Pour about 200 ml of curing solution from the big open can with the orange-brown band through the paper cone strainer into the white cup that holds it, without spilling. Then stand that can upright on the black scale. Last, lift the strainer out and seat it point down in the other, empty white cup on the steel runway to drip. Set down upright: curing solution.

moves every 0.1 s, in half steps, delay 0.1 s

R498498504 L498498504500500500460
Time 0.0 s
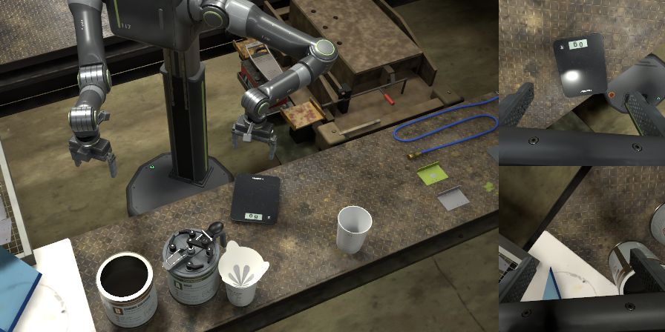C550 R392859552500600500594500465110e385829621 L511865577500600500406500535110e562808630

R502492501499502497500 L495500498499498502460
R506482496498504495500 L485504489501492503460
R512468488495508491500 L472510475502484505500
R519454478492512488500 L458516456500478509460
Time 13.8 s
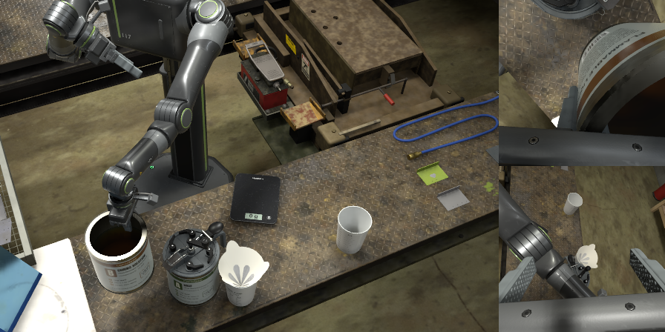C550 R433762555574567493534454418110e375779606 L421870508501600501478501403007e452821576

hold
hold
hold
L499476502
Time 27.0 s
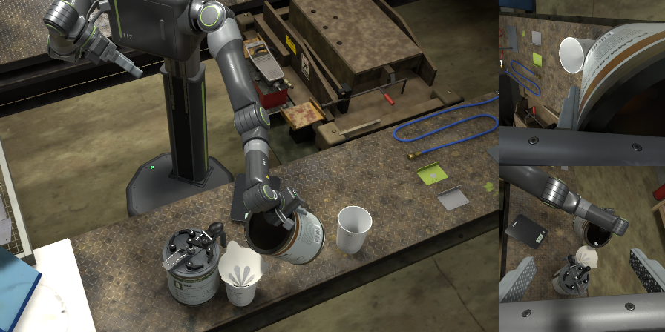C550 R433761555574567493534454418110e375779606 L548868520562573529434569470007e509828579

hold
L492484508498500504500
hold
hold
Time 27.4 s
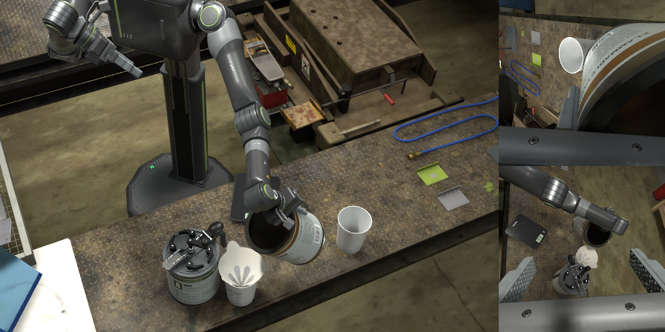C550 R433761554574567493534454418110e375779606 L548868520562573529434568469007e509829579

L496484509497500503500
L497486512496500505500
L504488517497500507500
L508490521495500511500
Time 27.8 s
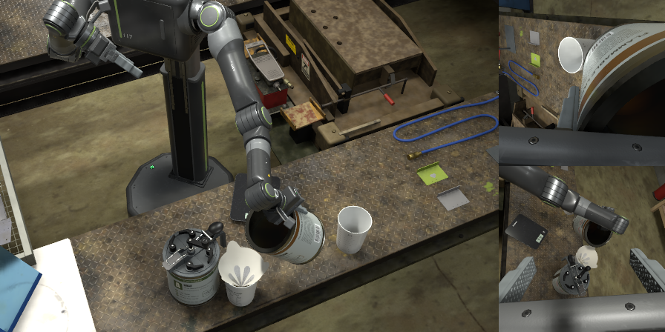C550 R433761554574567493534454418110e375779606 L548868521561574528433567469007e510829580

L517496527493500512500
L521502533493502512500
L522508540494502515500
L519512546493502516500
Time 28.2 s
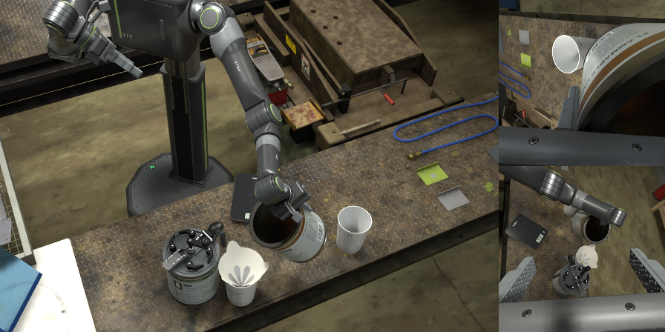C550 R433761554574567493534454418110e375779606 L552871525556579525428561467007e519832586

L515518555490500518500
L507522564489500519500
L498526575490500524500
L488530582489498526500
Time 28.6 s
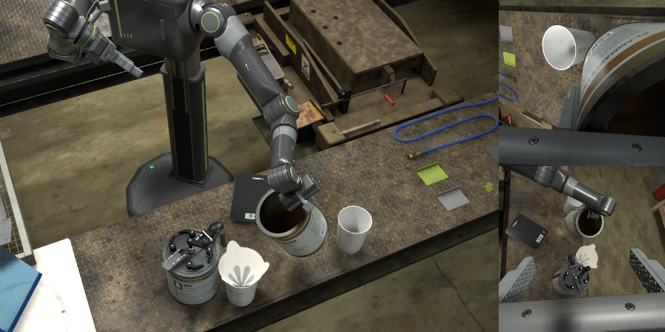C550 R433761554574567493534454418110e375779606 L557878536547586520422551465007e534837600

L477530588490496524500
L470528589489496521500
L464526591490496522500
L460524592492496523500
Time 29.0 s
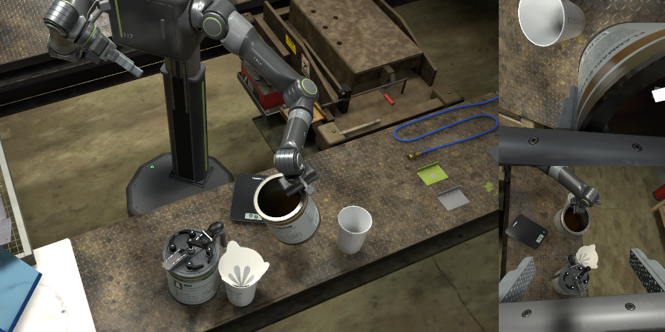C550 R433761555574567493534454418110e375779606 L554887554534593514416537460007e550835620

L457522593490496522500
L457520594490494522500
L457518595491494520500
L457516593491494520500
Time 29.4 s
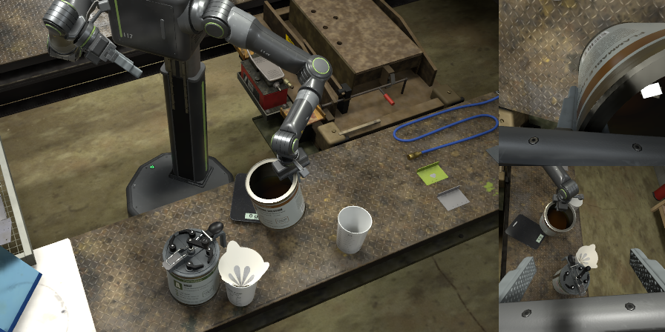C550 R433761555574567493534454418110e375779606 L546895574522597509414524456007e560827637

L459516589490494522500
L460516587490494522500
L466514579491494520500
L470514570492496518500
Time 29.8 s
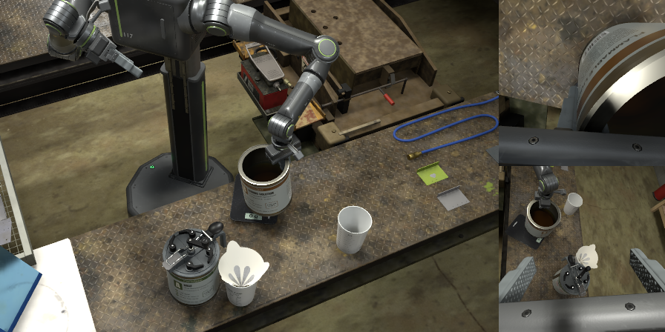C550 R433761555574567493534454418110e375779606 L539901593512599505414513451007e566818650

L473516556493496516500
L478518545494498515500
L484516532492498514500
L487512520
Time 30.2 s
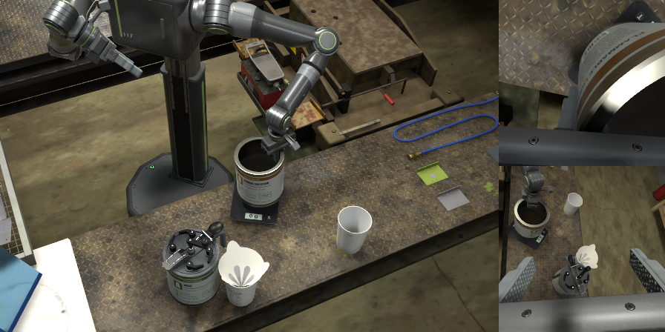C550 R433761555574567493534454418110e375779606 L534907606505600503415506448007e566819660

L491506511
L493500506
hold
L493488501493500510500
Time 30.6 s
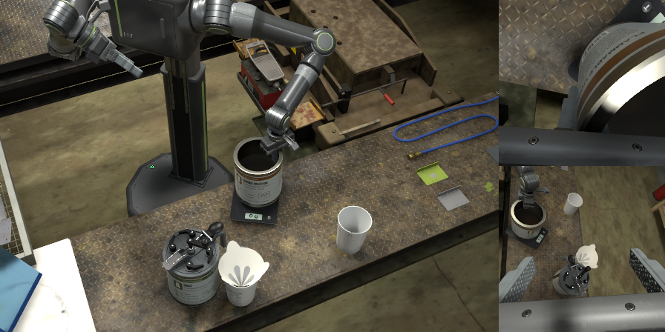C550 R433761555574567493534454418110e375779606 L534912609504600503415505448007e565824664

hold
L493488501493500510500
L493488501491500511500
hold
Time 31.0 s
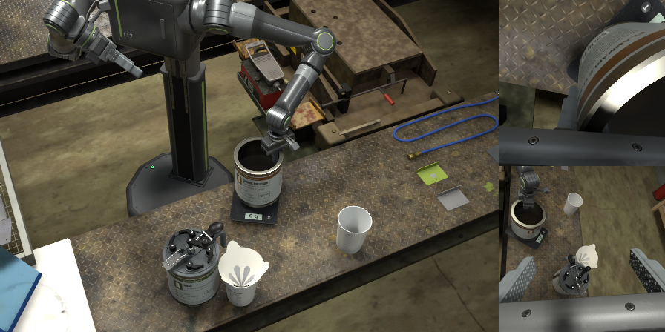C550 R433761555574567493534454418110e375779606 L534912609503600502415504447007e565823664

L492486503493500510500
L493488501
L493488501493500510500
L493488501
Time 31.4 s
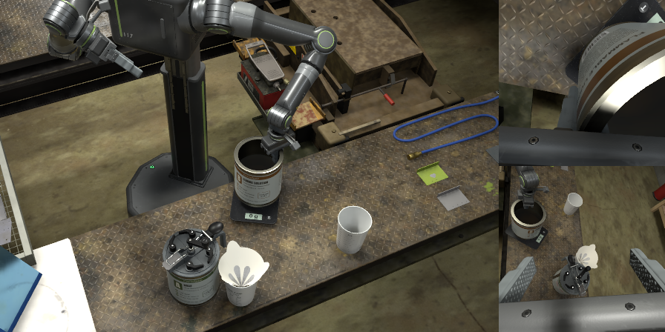C550 R433761555574567493534454418110e375779606 L534912609501600500415501447007e565822665

hold
hold
hold
L490488502493500510500
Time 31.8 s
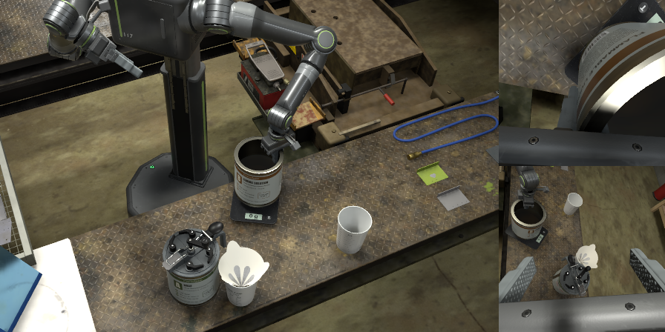C550 R433761555574567493534454418110e375779606 L534912609501600500415501447007e565821665

L488488503
L488486503
hold
L493488501
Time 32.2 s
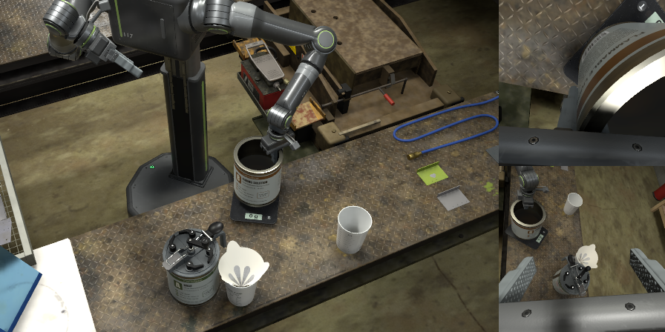C550 R433761555574567493534454418110e375779606 L533912609501600500415501447007e565822665

hold
hold
L493494501
L491500500
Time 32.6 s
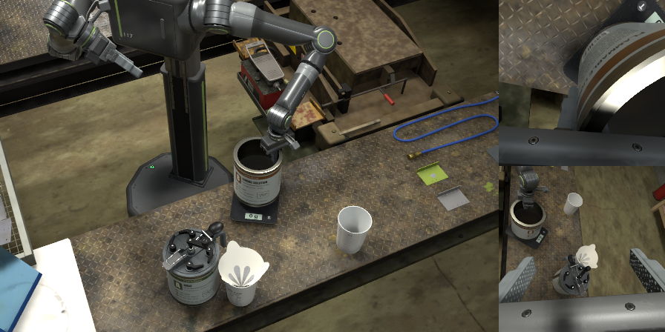C550 R433761555574567493534454418110e375779606 L533912609501600500415501447007e565822665

L492508499
L493512497
L495514498
L494514499
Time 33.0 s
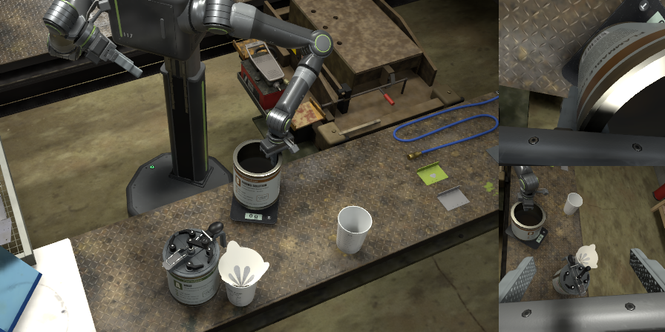C550 R433761555574567493534454418110e375779606 L533916609501600500415501447007e563828667

L494512499
L493506501
L495498502
hold
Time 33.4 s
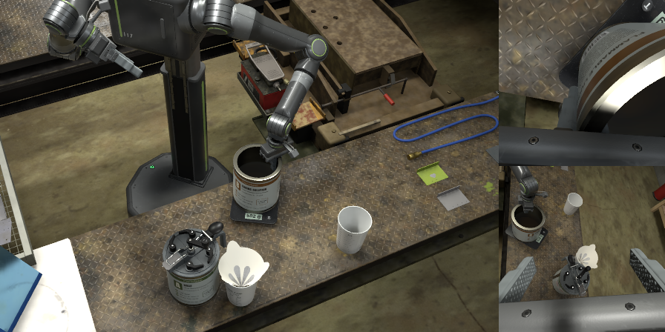C550 R433761555574567493534454418110e375778606 L532921608500600500415500447007e560834669

hold
hold
L495508502501500498533
hold
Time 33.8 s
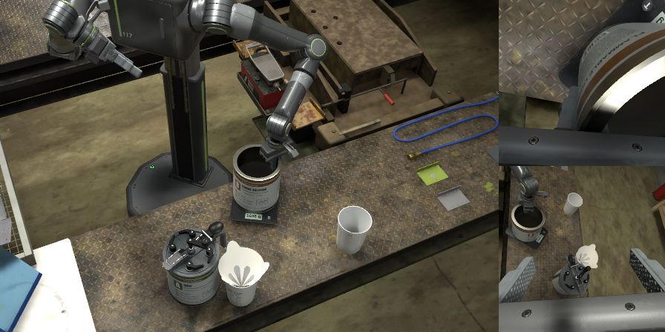C550 R433761555574567493534454418110e375778606 L532921608500600500415500447007e560834669

L497508503498500504500
hold
hold
hold
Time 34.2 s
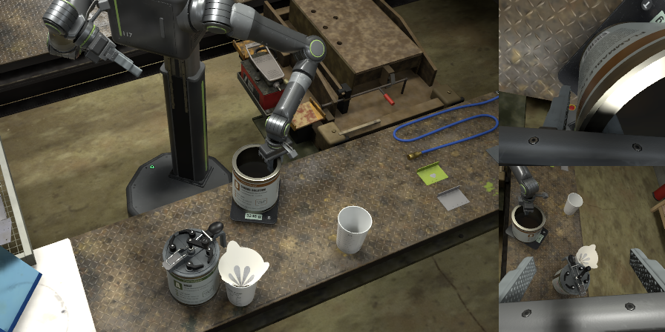C550 R433761555574567493534454418110e375778606 L532921608500600500415500447034e559835668

hold
L502506505
hold
hold
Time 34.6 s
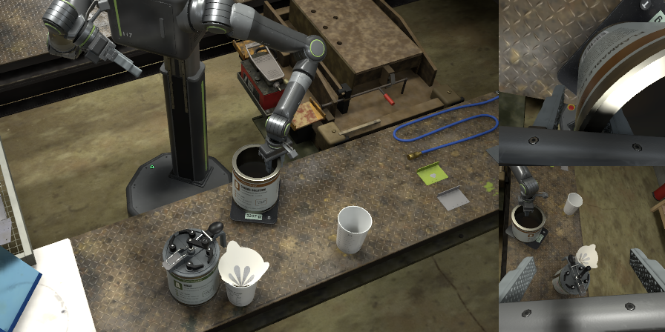C550 R433761555574567493534454418110e375778606 L532921608500600500415500447040e559835668

hold
L502492505
L503476503
L501450503
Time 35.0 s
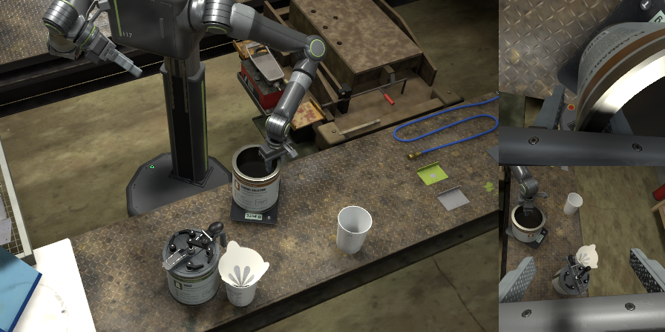C550 R433761555574567493534454418110e375778606 L532920608500600500415500447040e559834668

L500428504
L498416504
L499412502498500499500
L489418484499498502500
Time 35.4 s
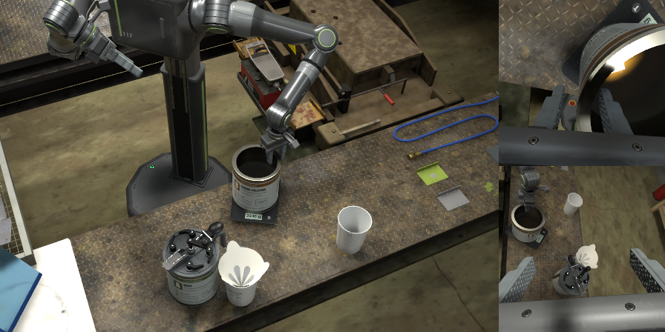C550 R433761555574567493534454418110e375778606 L532906608500600500415500447040e568815660

L473432451498492504500
L465448421495486507500
L463462405493482510500
L467476396491480511500
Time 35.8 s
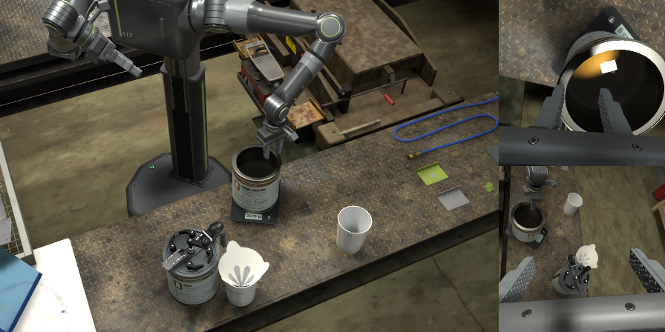C550 R432761555574567493534454418110e375778606 L527892597498600498418497442040e569794643

L470486393487480514500
L476494389484478517500
L484502386481478518500
L487508385479478517500
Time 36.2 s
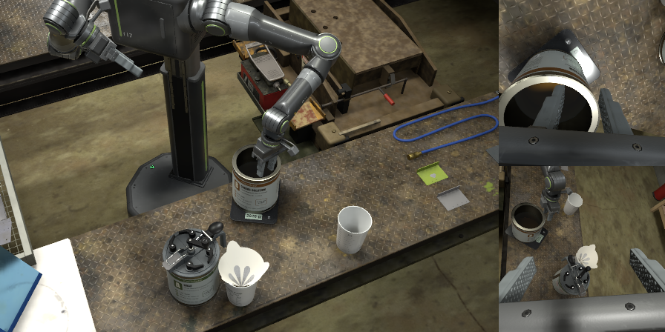C550 R433761555574567493534454418110e375778606 L521888573488599488430483431040e565814639

L490512384478476515500
L491514387477474514500
L491514387477476512500
L490512393480478511500
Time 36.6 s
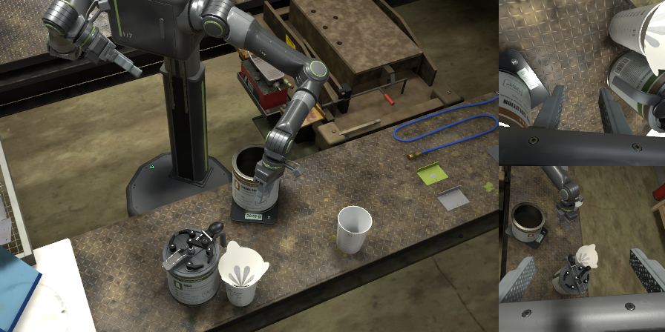C550 R433761555574567493534454418110e375778606 L518891547479593471446464423040e556833632

L490508408482480507500
L491506431485484504500
L494502454490488502500
L496500474493492501500
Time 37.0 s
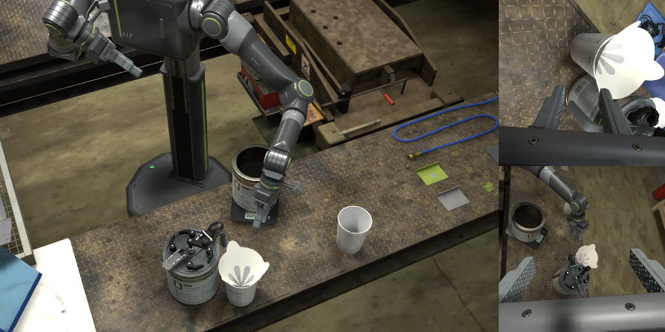C550 R433761555574567493534454418110e375778606 L516893526478588457461452422040e545844622

L500498491
L500498500
hold
hold
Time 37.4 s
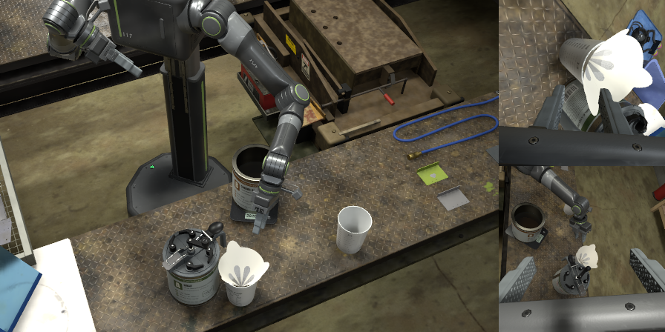C550 R433761555574567493534454418110e375779606 L515894522479586454464449422040e543845620

hold
hold
L503496503
L505494504
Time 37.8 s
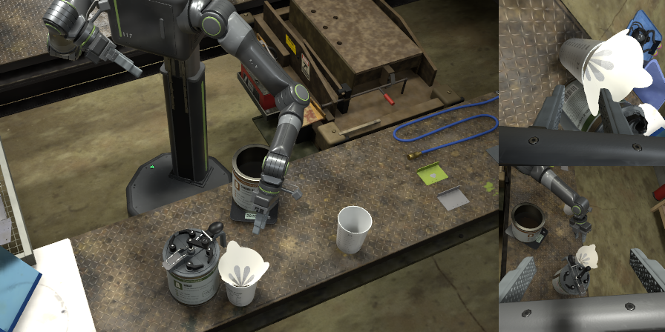C550 R433761555574567493534454418110e375778606 L515894522479586454464449422040e543845620

hold
hold
L498498504
hold
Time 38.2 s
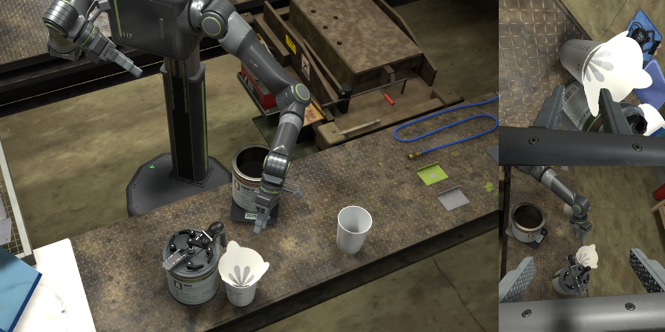C550 R433761555574567493534454418110e375778606 L516893522479586454464449422040e543845620

L497502501500500500488
L495510498
L491520492498500499500
L487532485494500499500
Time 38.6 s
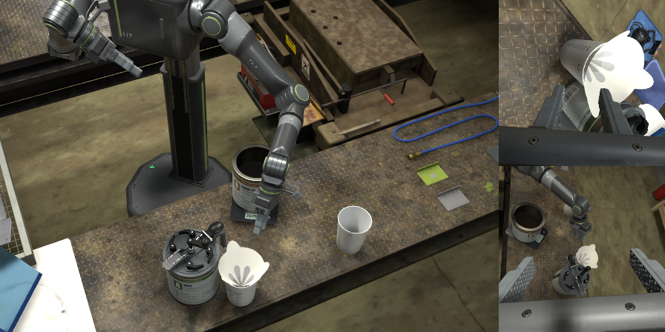C550 R433761555574567493534454418110e375778606 L516895522479586454464449422040e542846620

L485542480494500499500
L484546478496500498500
L484546476496500498500
L486542477
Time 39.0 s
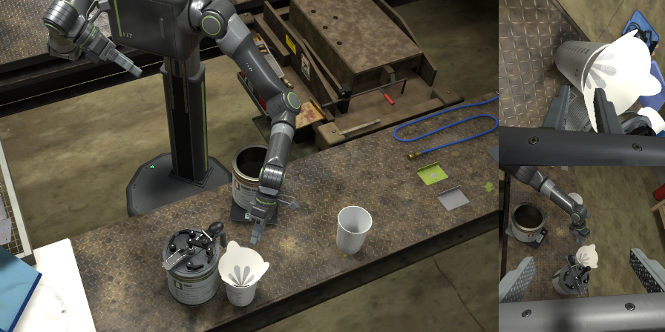C550 R433761555574567493534454418110e375778606 L513904517479585451463447424028e534852617

L488536482
L490526487
L494514493
L498504499
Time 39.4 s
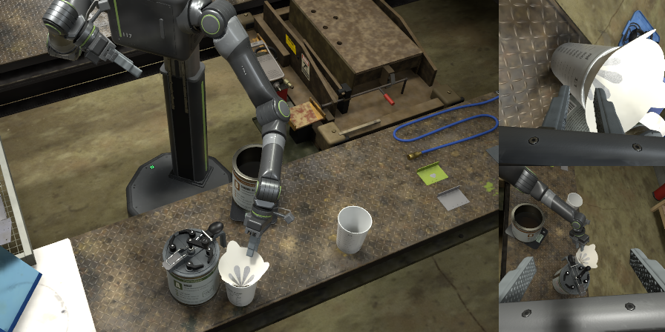C550 R433761555574567493534454418110e375778606 L510913512479584450463446424028e527855613

hold
hold
L498496504500500500493
hold
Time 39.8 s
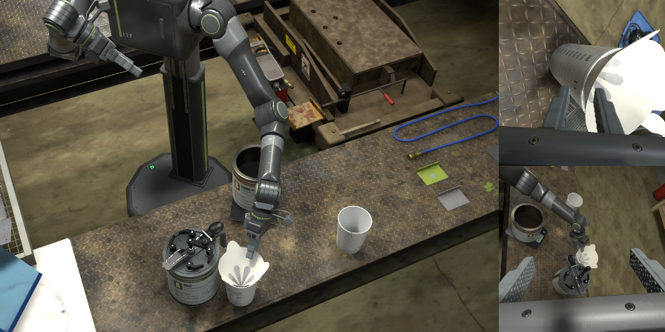C550 R433761555574567493534454418110e375778606 L510913512480584450463446424028e526855612

hold
hold
hold
L498498504500500500493
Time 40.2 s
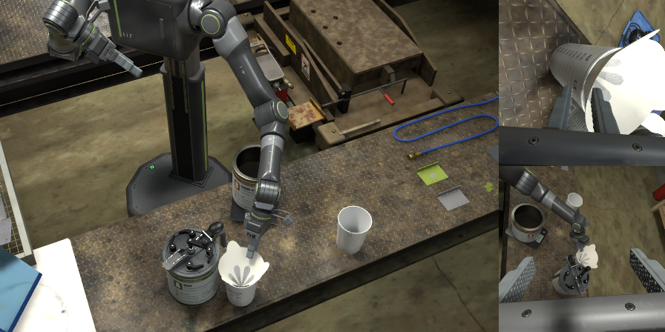C550 R433761555574567493534454418110e375778606 L510913512480584450463446424021e526855612

hold
L499496502500500500495
L499496502
L498498504500500500497
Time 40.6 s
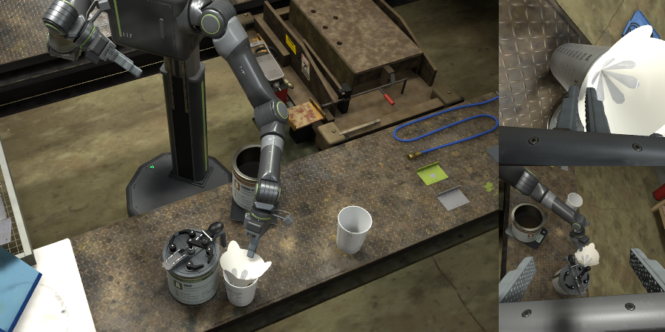C550 R433761555574567493534454418110e375778606 L510913511479584450463446424008e526855612

L498498504
hold
hold
L500506504503500499497
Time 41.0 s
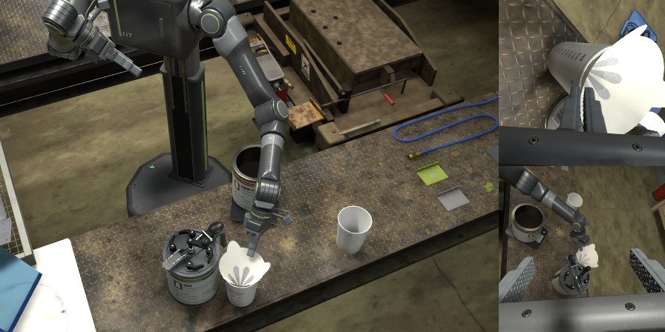C550 R433761555574567493534453418110e375778606 L510912511479584449463445425004e526855612

hold
L501506507
L501506507503498499504
hold
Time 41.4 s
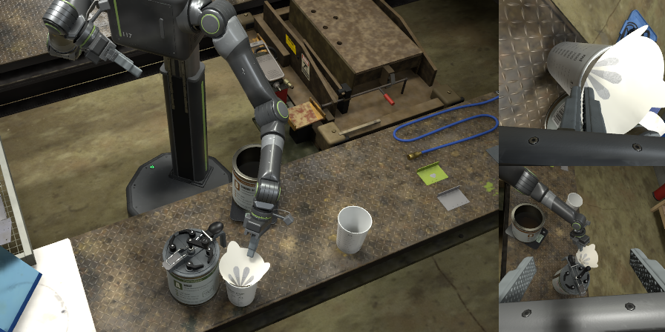C550 R433761555574567493534454418110e375778606 L510912511479583449463445425003e526855612

hold
L504496506
L508482508
L511460505
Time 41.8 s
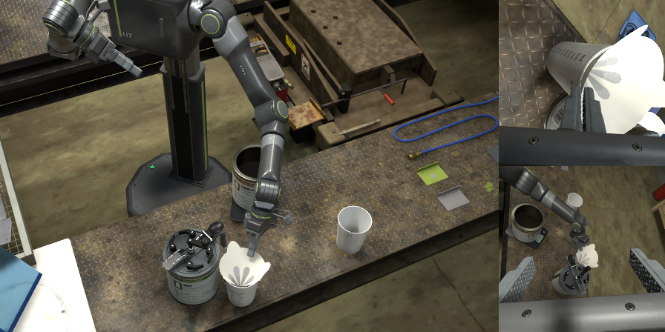C550 R433761555574567493534454418110e375778606 L510912511479584449464445425003e526855612

L513444506
L514432508
L515426506
L514430504
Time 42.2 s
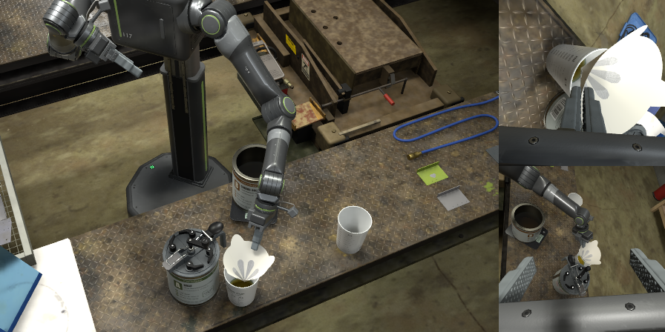C550 R433761555574567493534454418110e375778606 L513902512480584450463446424003e533851613

L511440505
L509456504
L507470503
L503484503
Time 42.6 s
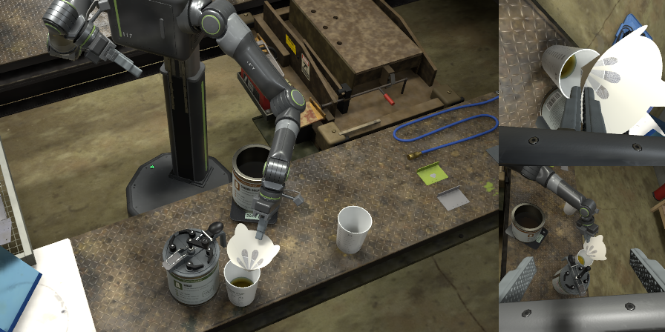C550 R433761555574567493534454418110e375778606 L516889512480584450463446424003e539844613

hold
L498496504
hold
L500496504
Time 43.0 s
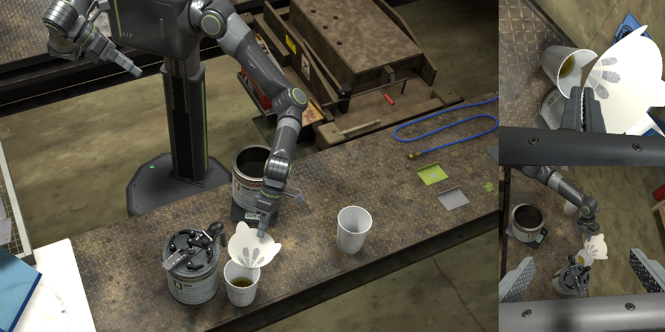C550 R433761555574567493534454418110e375778606 L517887512480584450463446424003e540843613

L509494508
L522488514500498500500
L539480521
L555476528500496500500
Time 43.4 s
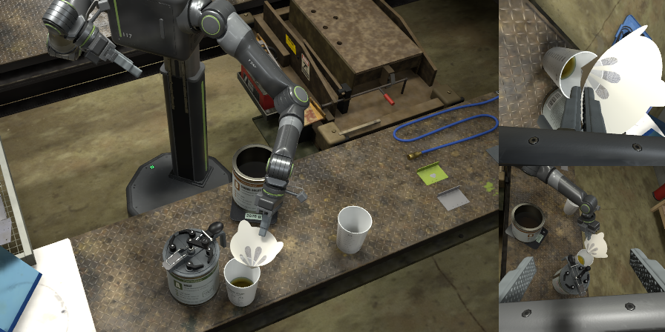C550 R433761555574567493534454418110e375778606 L519886514480584450464446424003e542841614

L571476538500494500500
L582478542500494500500
L586480544500494500500
L587484547500494500500
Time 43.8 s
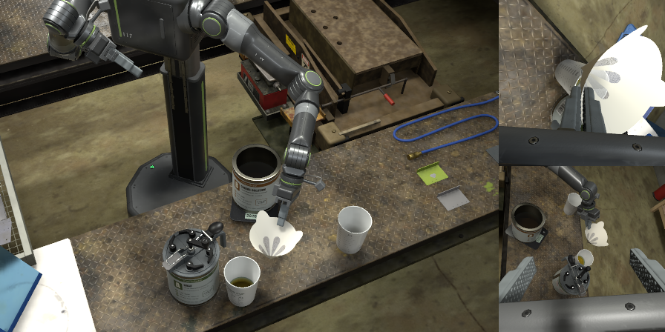C550 R433761555574567493534454418110e375779606 L534882521482584450467446422003e554830622

L587486547498494499500
L588488549500494500500
L587492551501492498500
L587494551501492498500
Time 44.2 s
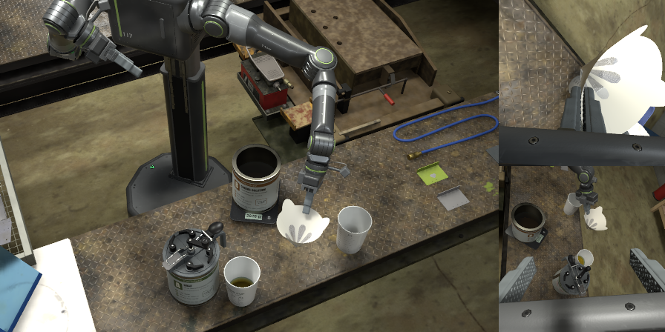C550 R433761555574567493534454418110e375779606 L554879530484584449470446421003e563815631

L584496552503492499500
L583500556503492499500
L581504559503492499500
L580506561503492499500
